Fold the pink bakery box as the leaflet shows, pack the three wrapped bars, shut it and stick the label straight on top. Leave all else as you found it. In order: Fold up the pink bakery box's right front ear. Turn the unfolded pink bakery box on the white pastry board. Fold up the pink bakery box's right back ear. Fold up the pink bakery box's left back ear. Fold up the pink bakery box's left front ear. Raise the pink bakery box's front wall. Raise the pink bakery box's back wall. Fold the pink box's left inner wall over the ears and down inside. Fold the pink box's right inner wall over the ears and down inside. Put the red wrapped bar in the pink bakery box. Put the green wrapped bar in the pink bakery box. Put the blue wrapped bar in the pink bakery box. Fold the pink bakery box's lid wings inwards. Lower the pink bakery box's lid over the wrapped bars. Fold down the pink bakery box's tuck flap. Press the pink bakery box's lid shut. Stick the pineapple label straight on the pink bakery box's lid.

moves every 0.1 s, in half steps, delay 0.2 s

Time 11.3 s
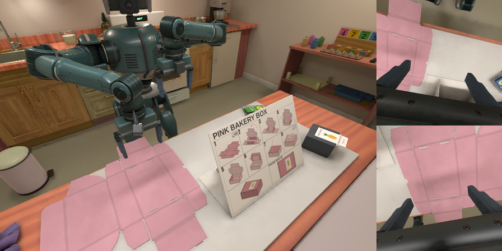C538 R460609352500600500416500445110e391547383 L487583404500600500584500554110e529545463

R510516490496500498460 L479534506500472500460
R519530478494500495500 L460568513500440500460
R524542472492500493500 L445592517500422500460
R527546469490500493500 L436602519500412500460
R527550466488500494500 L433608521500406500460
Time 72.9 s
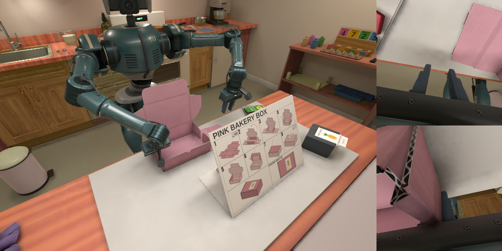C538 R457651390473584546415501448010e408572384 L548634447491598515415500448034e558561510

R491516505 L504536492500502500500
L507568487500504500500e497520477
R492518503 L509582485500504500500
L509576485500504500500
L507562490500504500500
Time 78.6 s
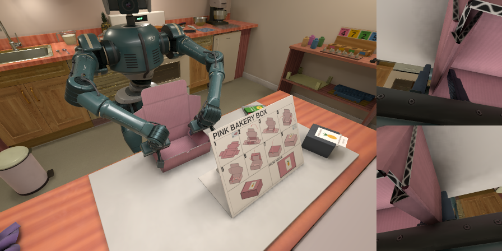C538 R456651389472584546415500448010e408572384 L506646419472582549412499452034e530575461

hold
hold
hold
L506506501502500499475
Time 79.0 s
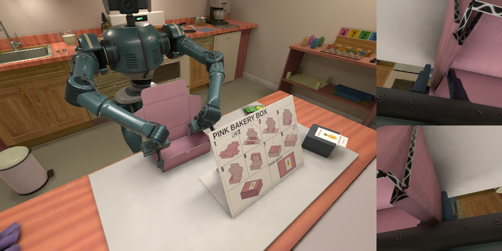C538 R456651389472584546415500448010e408572384 L506646419472582550412499452034e530575461

L508506501
L512506506
L511508504
L504512502502500499500
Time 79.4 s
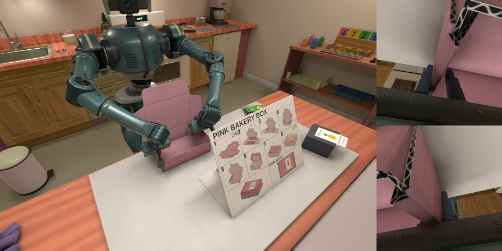C538 R456651390472584546415500448010e408572384 L506646419472582550412500452026e530575461

L503518500
L503526500
L502534499
L500542500
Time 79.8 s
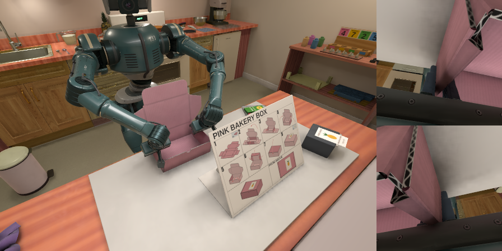C538 R456651390472584546415500448010e408572384 L507646420471582549413499451013e531575461

L500546500
L498544501
L498542501
hold
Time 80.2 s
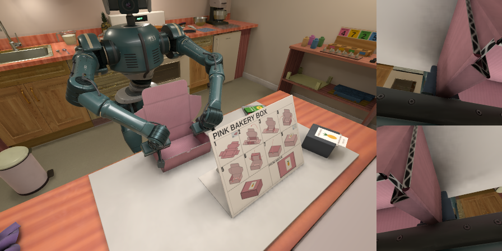C538 R456651390472584546415500448010e409572384 L508649419472582549413500451011e529577461

hold
hold
hold
hold
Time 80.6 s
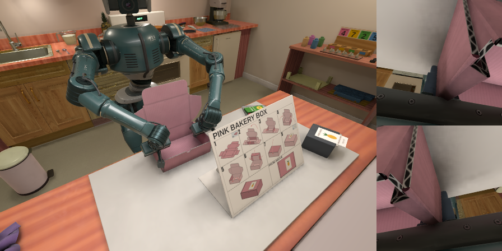C538 R456651390472584546415500448010e409572385 L508651419475585547413500452011e530577461

L494534505510500507507
L494536505
hold
hold
L495532509
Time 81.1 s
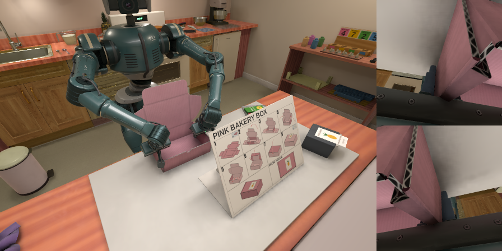C538 R456651390472584547415500448010e409572385 L508651419475585546413500451015e531577462

hold
hold
R495516506508500504507 L495536509
L495538509
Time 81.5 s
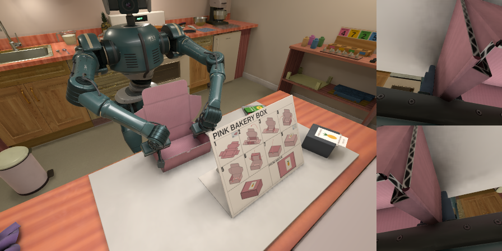C538 R456651390472584547415500448010e409572385 L508651418474586544413499451018e531577462

hold
R494518505
hold
hold
hold
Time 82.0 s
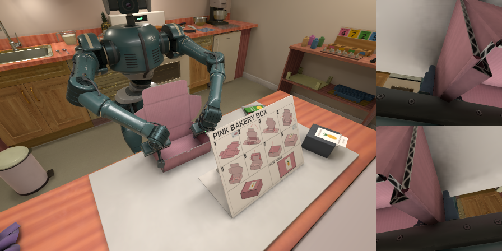C538 R457651390472583548414501448017e409573385 L508652418474587543413498451018e531577462

R495514506504504505507 L496520511520502507506
R497510510505508504500 L496504511
R495500509 L496494511
R493492508 L496488508
R494494505 L496492505
R497498502502500503500
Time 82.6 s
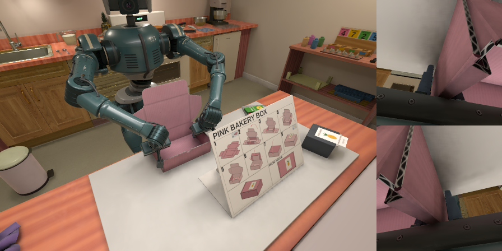C538 R457651390474583549413501451024e407572384 L508651419473585545413499451024e531576462

hold
R500500500
hold
hold
